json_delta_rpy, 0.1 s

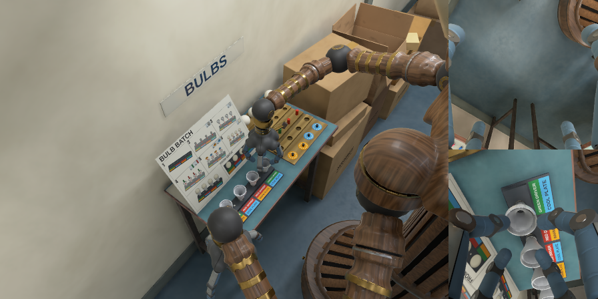R 559 102 115, -1 7 -100, -49 87 6, 59, tips 0 -39 179, 40 0 179, 0 40 179, -39 0 179. L 318 538 262, 0 0 -100, 0 -100 0, 195, tips 0 110 179, 110 0 179, 0 -110 179, -110 0 179. Base. Camera 52 723 1219, 48 -40 -78, -74 -66 -11

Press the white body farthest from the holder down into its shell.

{"right": {"position": {"x": -0.6, "y": 11.8, "z": 0.0}, "rotation": {"roll": -0.4, "pitch": 0.1, "yaw": 0.9}, "grip": 0.26, "thumb": {"thumb_x": 0.0, "thumb_y": 2.6, "thumb_z": 0.0}, "index": {"index_x": -1.5, "index_y": 0.0, "index_z": 0.0}, "middle": {"middle_x": 0.0, "middle_y": -1.5, "middle_z": 0.0}, "ring": {"ring_x": 1.6, "ring_y": 0.0, "ring_z": 0.1}}}
